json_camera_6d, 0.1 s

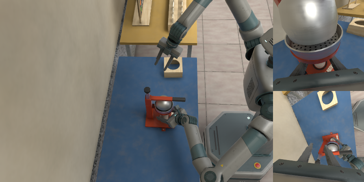R 140 -146 1537, -27 60 75, 83 55 -14, 50. L 171 146 1723, -47 -10 88, 72 -62 32, 78. Base. Camera 1581, -10 -55 -83
{"right": {"position": [0.140, -0.146, 1.537], "rotation": [0.495, -0.583, 0.644, 0.826, 0.546, -0.141], "gripper": 0.050}, "left": {"position": [0.171, 0.146, 1.723], "rotation": [-0.514, -0.777, -0.363, 0.716, -0.622, 0.317], "gripper": 0.078}, "base": [0.000, 0.000, 0.000]}

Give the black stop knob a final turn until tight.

{"right": {"position": [0.140, -0.145, 1.538], "rotation": [0.495, -0.583, 0.644, 0.826, 0.546, -0.141], "gripper": 0.050}, "left": {"position": [0.178, 0.148, 1.710], "rotation": [-0.514, -0.777, -0.364, 0.716, -0.622, 0.317], "gripper": 0.078}, "base": [0.000, 0.000, 0.000]}
